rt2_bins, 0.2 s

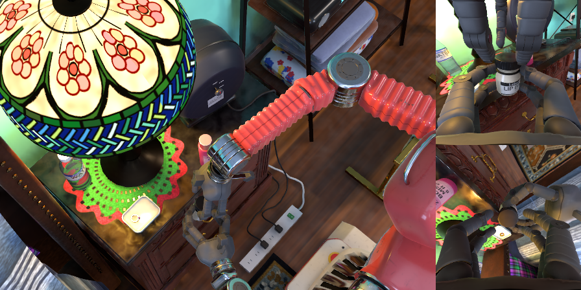R 515 194 116, 11 25 -96, -82 58 6, 50, tips 18 -33 146, 18 33 146, -18 33 147, -18 -33 147. L 517 210 59, 88 -47 -12, -48 -83 -27, 29, tips 19 22 146, 18 -24 146, -18 -27 146, -18 25 146. Camera 141 517 1589, 28 -28 -92, -74 -68 -2

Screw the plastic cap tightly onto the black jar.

0 127 128 127 114 110 205 153 128 128 128 128 128 128 128 128 128 128 128 128 128 128 128 128 128 128 225 128 128 128 128 128 128 128 128 128 128 128 128
